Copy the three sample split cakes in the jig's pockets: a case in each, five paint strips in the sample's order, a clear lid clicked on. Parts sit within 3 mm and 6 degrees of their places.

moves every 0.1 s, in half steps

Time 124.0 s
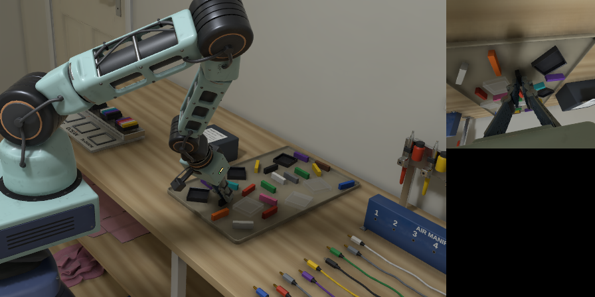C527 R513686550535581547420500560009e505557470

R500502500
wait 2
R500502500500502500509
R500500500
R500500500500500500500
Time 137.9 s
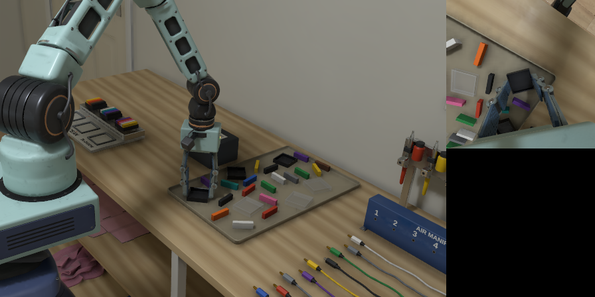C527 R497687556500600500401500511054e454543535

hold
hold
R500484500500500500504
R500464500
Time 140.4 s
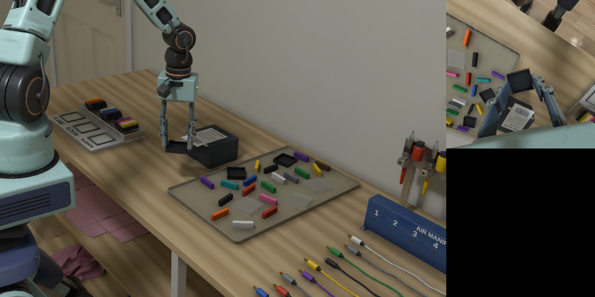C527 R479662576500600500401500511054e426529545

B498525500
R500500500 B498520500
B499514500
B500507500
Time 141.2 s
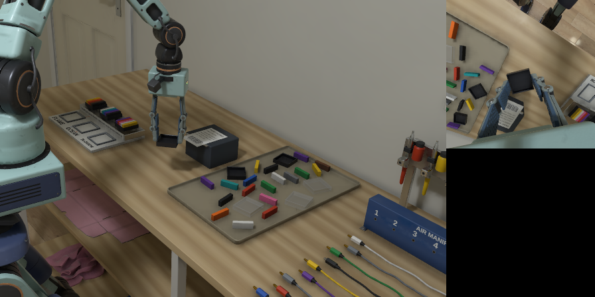C527 R474662583500600500401500511054e420529552

R500492500
R498484502
R488480512500498500500
R476484524500496500500
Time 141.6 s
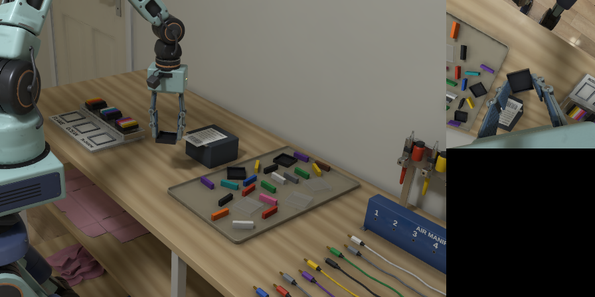C527 R472659584500600500401500510054e419528551

R456490540500492500500
R440496556500488500500
R430500566500486500500
R426502570500484500500
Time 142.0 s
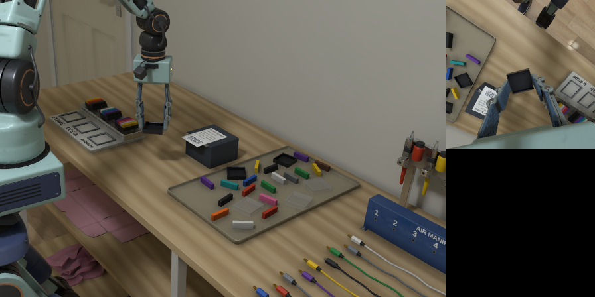C527 R461658596500600500400500502054e412528553

R426500572500484500500e460514522
R426500570500484502500e460516522
R426500570502482502500
R424500570502480500500
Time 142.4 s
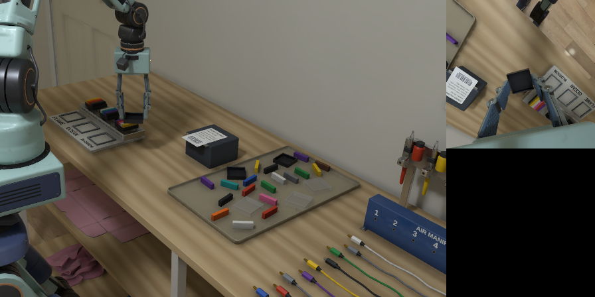C527 R445658612500600500401500489054e404532558

R426500570500480500500
R424502570500480500500
R426500570502480502500
R426500570502480502500e468528526
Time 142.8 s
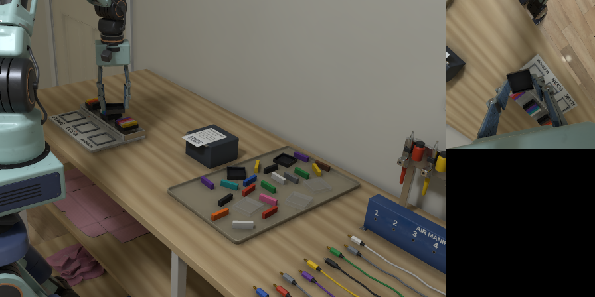C527 R428658627500600500403500474054e398537563

R426500570502480500500e466534530
R424502570502480500500
R426500570500480500500
R426500570500482500500
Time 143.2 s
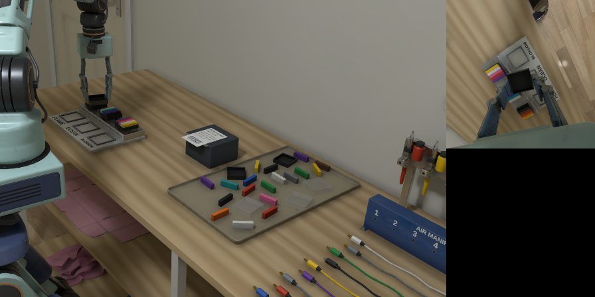C527 R412658643500600499408500460054e392545570

R424500572502482500500
R426502570502482502500
R430512566502482502500
R432530564502482500500
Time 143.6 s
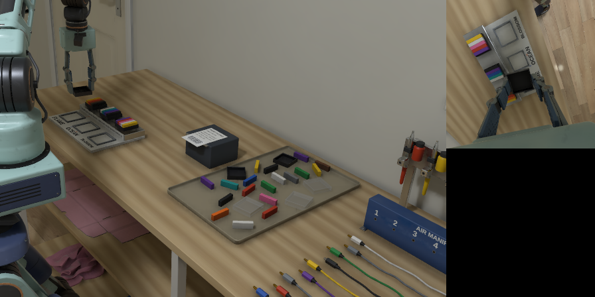C527 R398658657500600499414500449054e388558577

R442554554502484500500
R456572542502486502500
R474574528502488502500
R486564516502490502500
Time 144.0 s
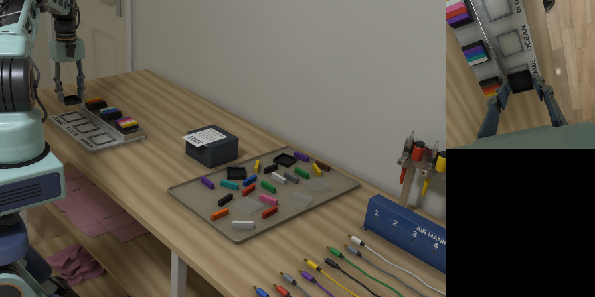C527 R386673668500600499421499438054e387577585

R494544508502494500500
R500526504502496500500
R500512502
hold
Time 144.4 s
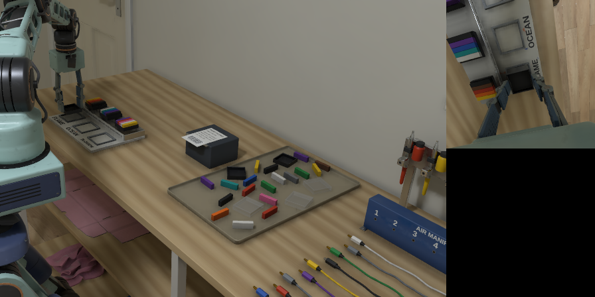C527 R386680669500600500424500435054e387582586

hold
hold
R504514496
R506528494500502500500
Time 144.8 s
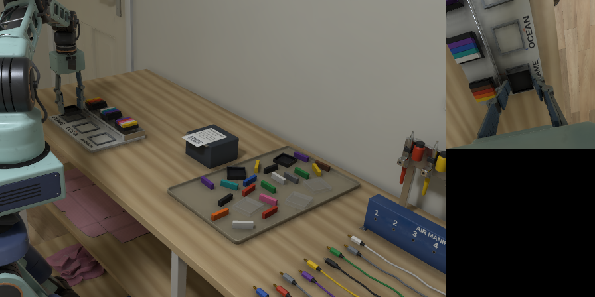C527 R386682668500600500424500436054e387582586

R504526496
R502516500e494514504
R500508500
hold
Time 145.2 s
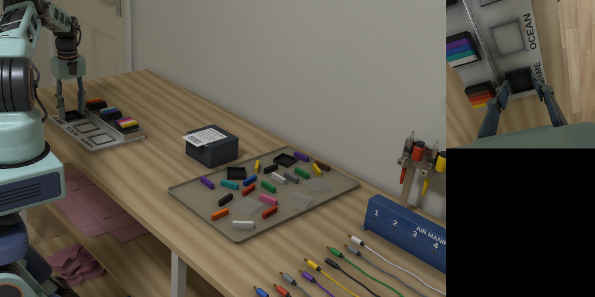C527 R386685668500600500423500436054e386585586

R500500500
hold
hold
R500500500500500500510
R500500500500500500508
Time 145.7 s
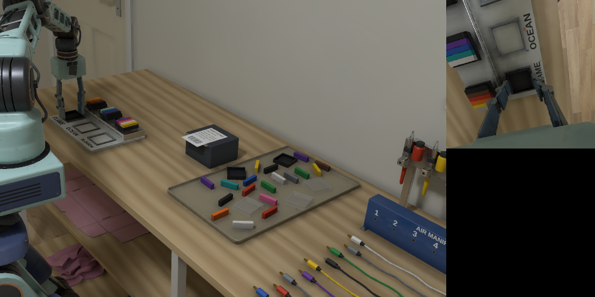C527 R386685668500600500423500436056e386584586

hold
hold
hold
hold
R500490500
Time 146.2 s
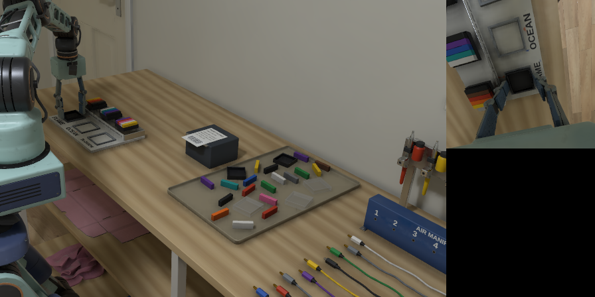C527 R386685668500600500423500436062e386584586

R500476500500500500503
R502458500500502500500
R510444496500506500500
R530432490502512502500
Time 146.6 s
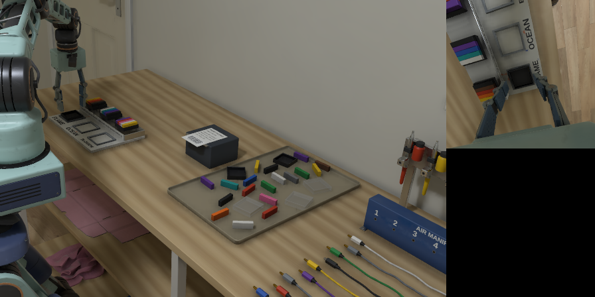C527 R387677668500600500422500438065e386578585

R552432484504514502500
R576448478502516502500
R592468472502518502500
R598486470504518504500
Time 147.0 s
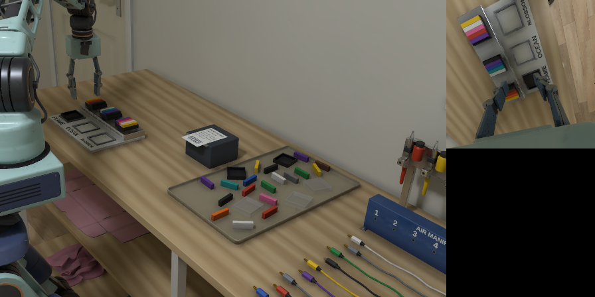C527 R403665663498600503415500448065e392563580

R598496468504518504500
R600500468504520502500e536472488
R600500470504520500500
R598500468504520502500
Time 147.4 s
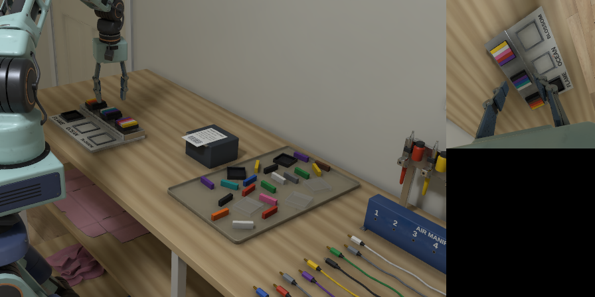C527 R424665656497600508408500461065e401555577

R600500468504522502500
R602500468504522500500
R598498470506522500500
R600500468506522502500
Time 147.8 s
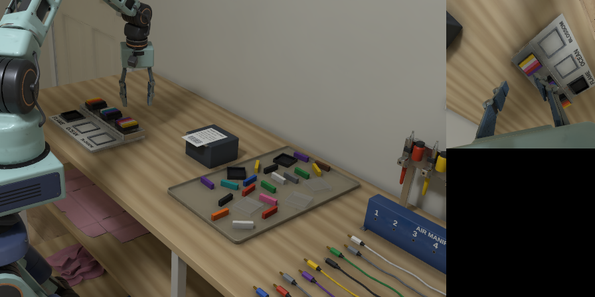C527 R443665650497599512403500475065e412551574

R600500468506522502500
R600500468506524500500e540496490
R598500468506524500500
R598500468506522500500
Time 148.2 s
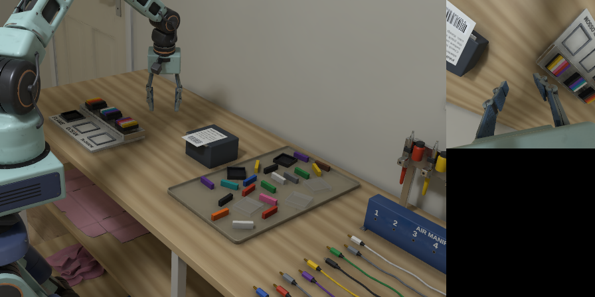C527 R468665641499598517400500495065e422550571

R602500468506522500500
R600500468506524498500
R600500470506524498500
R600500468506522498500
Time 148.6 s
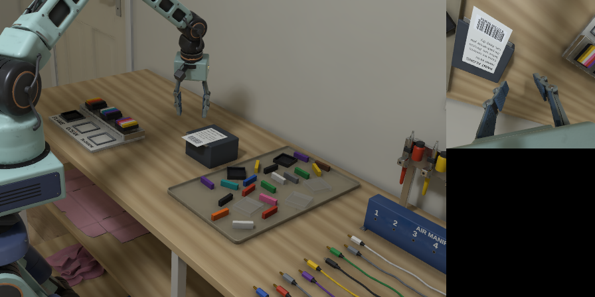C527 R487665635502598521401500510065e433551568

R600502466506522498500e542516490
R600502468506524498500
R600500470506522498500
R602500468506522498500
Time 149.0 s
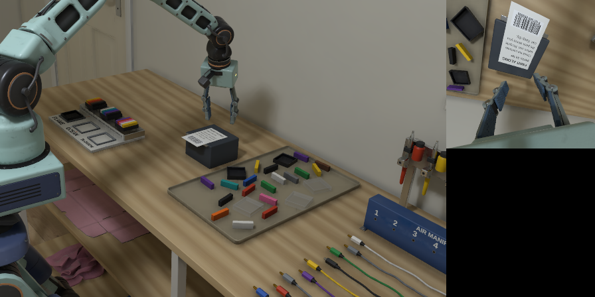C527 R509665628507597525404500527065e444556565

R600500468506522498500
R600500468506522496500
R600500468506520496500
R598502468506518496500
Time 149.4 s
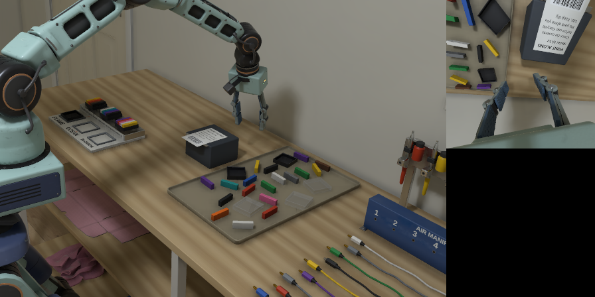C527 R534665619513595527410500544065e455563561

R600506468506520496500
R596522472504518496500
R586540474504516496500
R562552480504514496500
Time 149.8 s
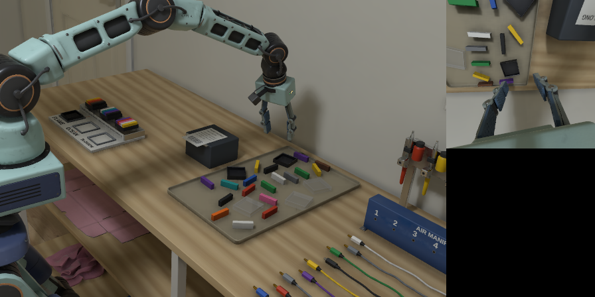C527 R555670613518594528417500556065e467576556

R538552490504512496500
R518542498
R508528498502504498500
R504512498
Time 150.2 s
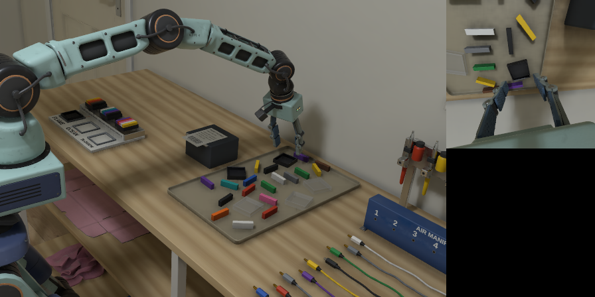C527 R560679611521594528421500561065e470585555

hold
hold
R498514502e498512508
R496528504
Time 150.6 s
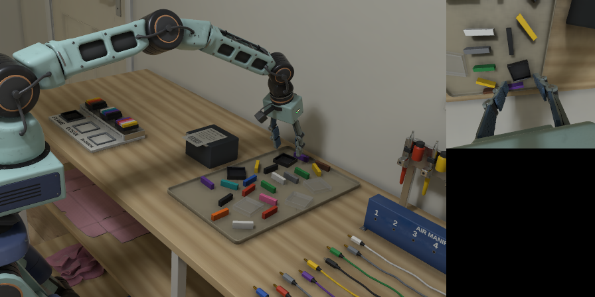C527 R560680611522593528421500561065e470586556

R496532504
R498524502
R500516500
R500512500
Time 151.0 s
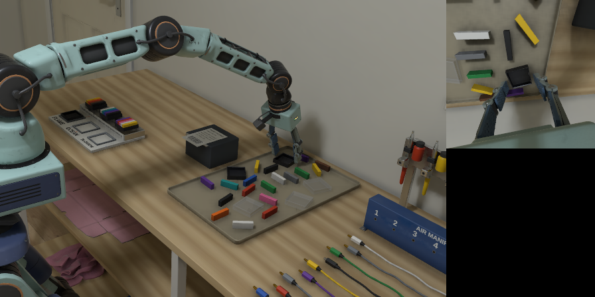C527 R560686611522593528421500561065e470589556

hold
R500502500
R500500500500500500482
hold
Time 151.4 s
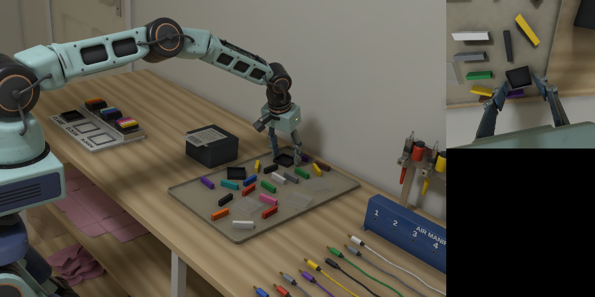C527 R560687611522593528421500561064e470590556

hold
hold
hold
hold
R500500500500500500493
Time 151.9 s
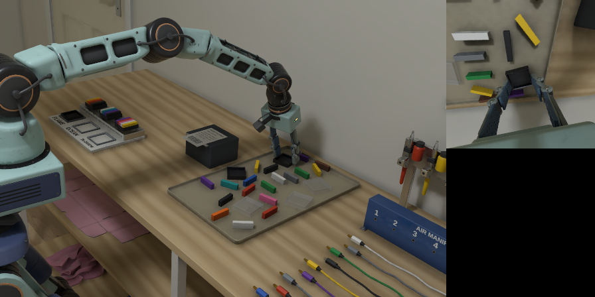C527 R560687611522593528421500561052e470590556

R500500500500500500504
hold
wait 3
R500492500
R500480500
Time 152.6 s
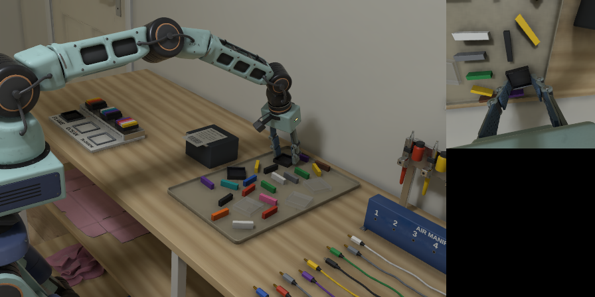C527 R560686611522593528421500561052e470589556

R498462500500502500500
R492448502
R480432506
R462424508498502500500
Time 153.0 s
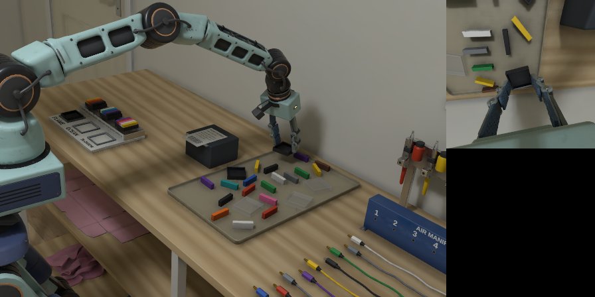C527 R559677612522593528421500562052e467580557

R436436514
R412454520500504502500
R400476522500504502500e424428526
R396490524498504502500
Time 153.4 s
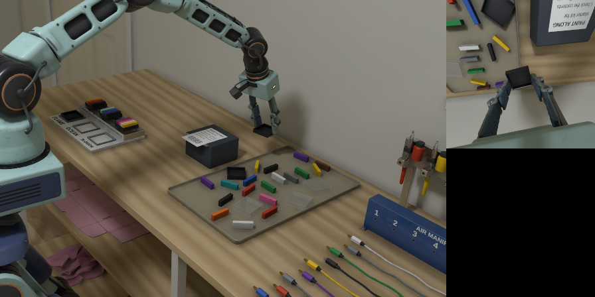C527 R540665616523593528423500564052e453561562

R394498524498504500500
R394500524498504500500
R392500524498504502500
R394502524
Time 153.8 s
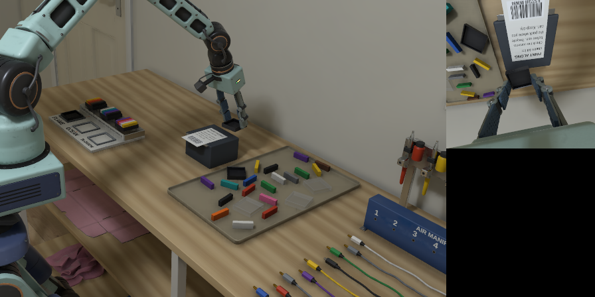C527 R517664622524593527425500566052e437551566

R394502524500504502500
R396500524
R396498524500504500500
R394500526498504500500e416488514
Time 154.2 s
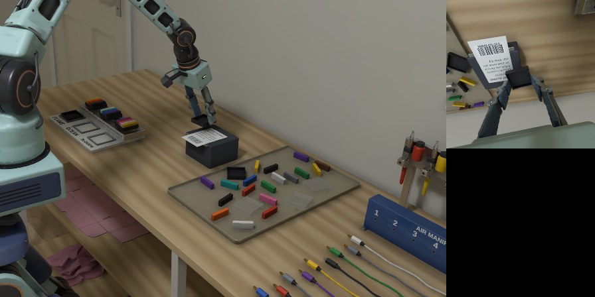C527 R494664627525593527427500568052e421545567

R392500526498504500500e414494512
R394502524500504500500e416496508
R396500524500504502500
R396500524500504502500
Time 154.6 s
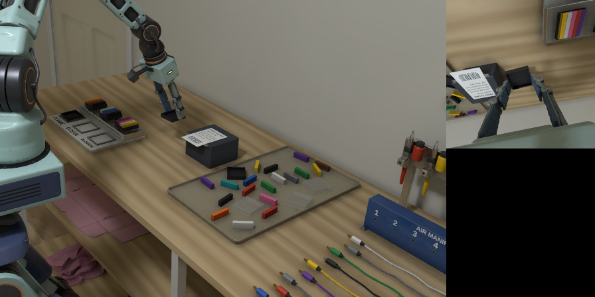C527 R473664632526593526429500570052e403543569

R394502524498504500500
R392500524500504500500
R392500526500504500500
R396500524500504500500
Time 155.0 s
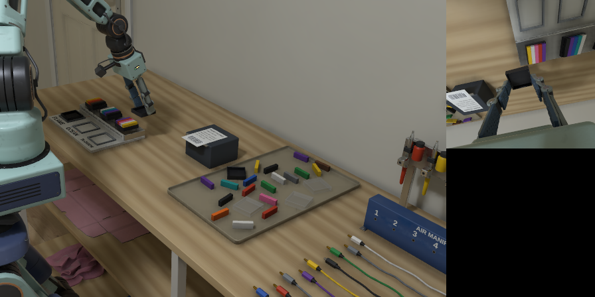C527 R447664638526593525431500573052e384545568

R392500524
R394502524500502500500
R394502526500504500500e420532486
R394506524500504500500
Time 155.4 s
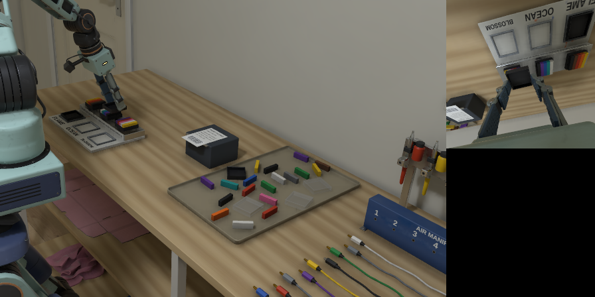C527 R424665644527593524433500575052e367550565

R398522522500504500500
R410542520
R436556516
R462556510500502502500
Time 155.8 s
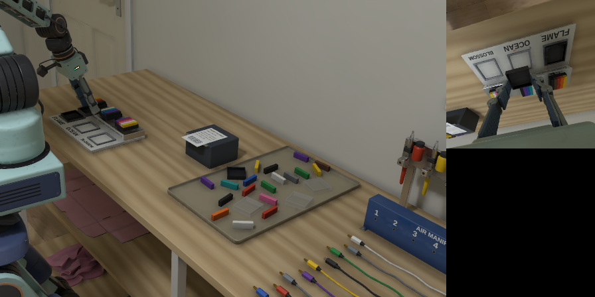C527 R405673649528593523435501576052e355560565

R482542504
R492528502
R496514500
hold
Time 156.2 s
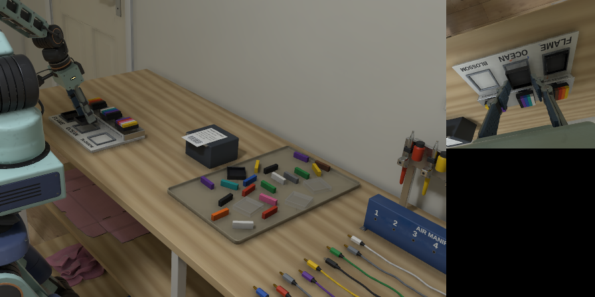C527 R402679649527593523436500577052e354564567

hold
hold
R502514500
R504528498
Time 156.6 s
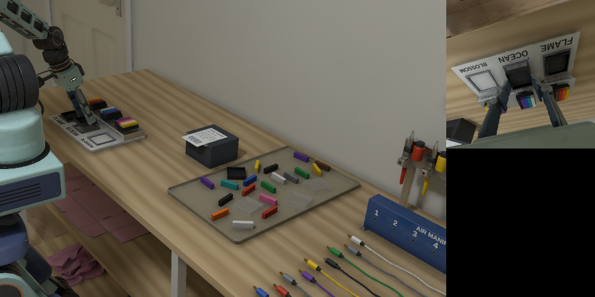C527 R402681649527594522436500577052e355565567

R504526498
R502516500
R500508500
hold
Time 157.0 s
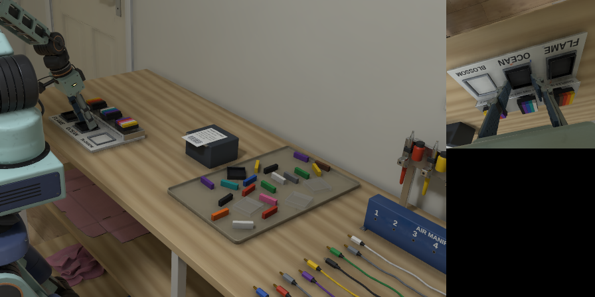C527 R403685649527594523436500577052e355567568

hold
hold
hold
R500500500500500500510
R500500500500500500508
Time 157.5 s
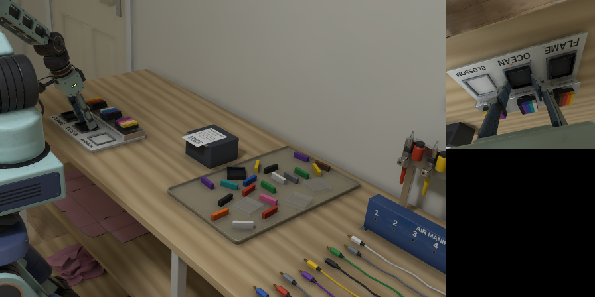C527 R403685649527594523436500577052e355567568

hold
hold
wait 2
R500490500
R500476500500500500505e494490490
